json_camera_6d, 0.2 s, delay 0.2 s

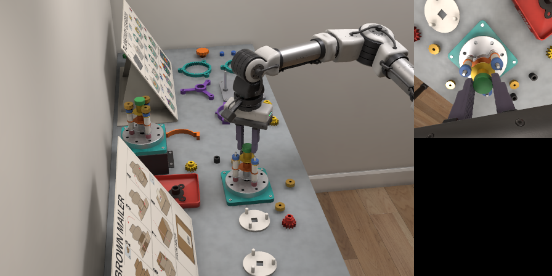R 103 20 1425, 3 84 55, -91 -20 35, 27. Base. Camera 1740, -3 -83 -55
{"arm": {"position": [0.103, 0.020, 1.425], "rotation": [-0.405, 0.511, -0.758, -0.914, -0.203, 0.351], "gripper": 0.027}, "base": [0.000, 0.000, 0.000]}

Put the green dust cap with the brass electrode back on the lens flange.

{"arm": {"position": [0.103, 0.022, 1.426], "rotation": [-0.405, 0.511, -0.758, -0.914, -0.203, 0.351], "gripper": 0.038}, "base": [0.000, 0.000, 0.000]}
